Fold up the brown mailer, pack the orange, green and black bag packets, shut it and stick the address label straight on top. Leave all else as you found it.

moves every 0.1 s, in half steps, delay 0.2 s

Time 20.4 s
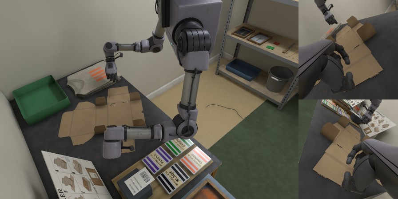C545 R425729527503599485516485402009t515529608i522563609m505543574r489541566l473537559e496679561 L446729396497599515516515402009t515470609i522436610m505457574r489460566l473463560e525679386

hold
hold
hold
R503542501503500501500 L500542500497500499500
R503578501505500502500 L500578500495502498500
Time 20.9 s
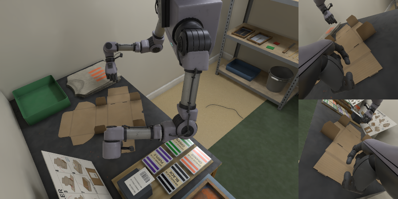C545 R425729527502599486516486402009t515529608i522563609m505543574r489541566l473537559e497679561 L446729396497599514516514402009t515470609i522436610m505457574r489460566l473463560e525679387

R506576499504500500500 L501576502495502498500
R502550499 L498550501
R500534500503502501500 L498534501
R501526497 L499526503
R502514495496500500500 L500512504503500501500
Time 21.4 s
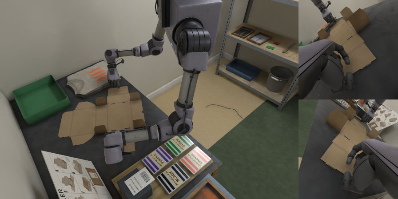C545 R426743527502599489516489402009t515529608i522563609m505543574r489541566l473537559e496681555 L446743396498599511515511402009t515470609i522436610m505457574r489460566l473463560e521681392

R500502491491500500500 L499502507508500503500
R502500490488500499500t500500501 L499502512513500503500
R504500491490500498500 L501500511512500501500t500501500
R503494492492500497500 L501496511
R504490494 L502490508504500500500t500498500
